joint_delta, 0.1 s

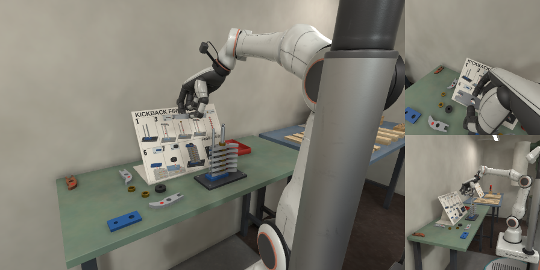R joints 18 -16 100 6 82 -43, 507 5 272, -6 33 -94, 100 7 -3, 15, tips 24 41 154, 25 90 156, 9 64 89, -15 61 80, -31 60 72. Torso joints 275. Base. Camera -156 380 451, 79 -53 -30, -55 -84 2

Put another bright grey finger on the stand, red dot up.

R591543442494576407485t501516494i503484492m500499500r500500500l501500500 B500500500
